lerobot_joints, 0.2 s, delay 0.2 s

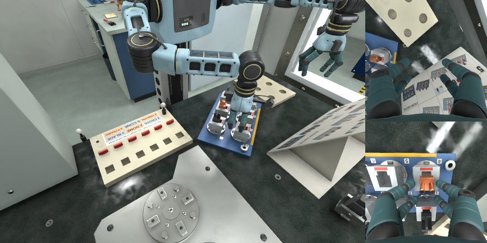R joints 78 27 -84 76 -102 86 -73, 555 -121 79, 4 1 -100, 53 -85 2, 38, tips 18 -28 131, 19 26 131, -19 24 131, -19 -24 131. L joints 92 27 -83 60 -93 98 81, 600 201 200, 0 0 -100, 66 75 0, 60, tips 19 38 131, 19 -38 131, -19 -38 131, -19 38 131. Torso joints 730. Base. Camera 819 -531 548, -59 39 -71, 57 82 -2
{"right_j1.pos": 78.0, "right_j2.pos": 26.5, "right_j3.pos": -83.9, "right_j4.pos": 75.9, "right_j5.pos": -102.2, "right_j6.pos": 86.2, "right_j7.pos": -73.1, "right_grip.pos": 34, "right_thumb_x.pos": 18.4, "right_thumb_y.pos": -27.9, "right_thumb_z.pos": 130.8, "right_index_x.pos": 18.6, "right_index_y.pos": 26.3, "right_index_z.pos": 131.0, "right_middle_x.pos": -18.6, "right_middle_y.pos": 23.9, "right_middle_z.pos": 130.5, "right_ring_x.pos": -18.6, "right_ring_y.pos": -23.8, "right_ring_z.pos": 130.5, "left_j1.pos": 92.4, "left_j2.pos": 27.4, "left_j3.pos": -83.2, "left_j4.pos": 59.7, "left_j5.pos": -92.6, "left_j6.pos": 97.8, "left_j7.pos": 81.1, "left_grip.pos": 54, "left_thumb_x.pos": 18.6, "left_thumb_y.pos": 37.9, "left_thumb_z.pos": 130.5, "left_index_x.pos": 18.6, "left_index_y.pos": -38.1, "left_index_z.pos": 130.8, "left_middle_x.pos": -18.6, "left_middle_y.pos": -38.3, "left_middle_z.pos": 130.9, "left_ring_x.pos": -18.6, "left_ring_y.pos": 38.1, "left_ring_z.pos": 130.8, "t1.pos": 729.5, "forward.pos": 0.0, "left.pos": 0.0, "turn_left.pos": 0.0}

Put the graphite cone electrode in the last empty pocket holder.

{"right_j1.pos": 80.3, "right_j2.pos": 27.3, "right_j3.pos": -82.5, "right_j4.pos": 77.3, "right_j5.pos": -100.5, "right_j6.pos": 89.2, "right_j7.pos": -72.6, "right_grip.pos": 31, "right_thumb_x.pos": 18.7, "right_thumb_y.pos": -25.5, "right_thumb_z.pos": 130.8, "right_index_x.pos": 18.6, "right_index_y.pos": 25.1, "right_index_z.pos": 131.0, "right_middle_x.pos": -18.6, "right_middle_y.pos": 24.8, "right_middle_z.pos": 131.2, "right_ring_x.pos": -18.6, "right_ring_y.pos": -25.1, "right_ring_z.pos": 131.0, "left_j1.pos": 92.4, "left_j2.pos": 27.4, "left_j3.pos": -83.1, "left_j4.pos": 59.8, "left_j5.pos": -92.6, "left_j6.pos": 97.8, "left_j7.pos": 81.2, "left_grip.pos": 53, "left_thumb_x.pos": 18.6, "left_thumb_y.pos": 38.2, "left_thumb_z.pos": 130.5, "left_index_x.pos": 18.6, "left_index_y.pos": -38.2, "left_index_z.pos": 130.8, "left_middle_x.pos": -18.6, "left_middle_y.pos": -39.3, "left_middle_z.pos": 130.9, "left_ring_x.pos": -18.6, "left_ring_y.pos": 38.3, "left_ring_z.pos": 130.8, "t1.pos": 729.7, "forward.pos": 0.0, "left.pos": 0.1, "turn_left.pos": 0.0}
